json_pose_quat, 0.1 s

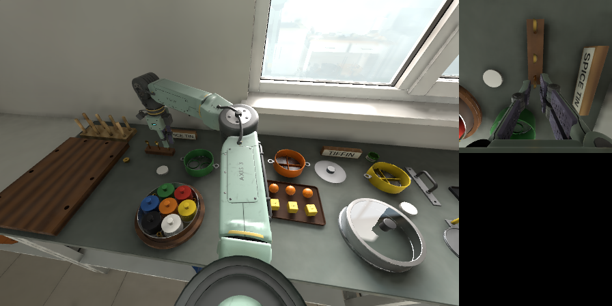R 749 359 71, 1 0 -100, 100 1 1, 17. Base. Camera 237 12 553, 70 10 -70, 14 -99 0
{"arm": {"position": [0.749, 0.359, 0.071], "rotation": [0.002, 0.704, 0.710, 0.001], "gripper": 0.017}, "base": [0.000, 0.000, 0.000]}

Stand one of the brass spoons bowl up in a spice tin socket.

{"arm": {"position": [0.749, 0.359, 0.069], "rotation": [0.002, 0.704, 0.710, 0.002]}}
